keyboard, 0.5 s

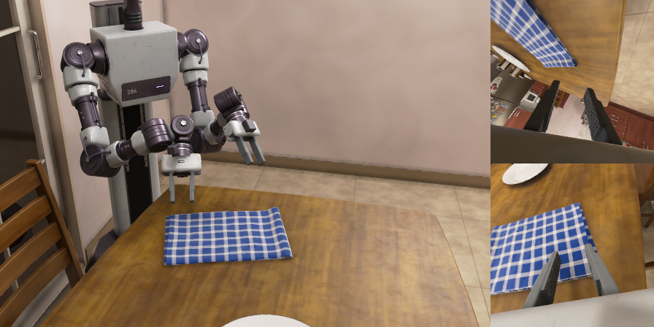R -177 744 1258, 6 64 -76, -100 0 -8, 43. L 33 697 1407, 39 64 -66, 68 28 67, 44. Camera 813, 0 44 90, 100 0 0

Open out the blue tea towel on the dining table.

R> d8 f47 s1
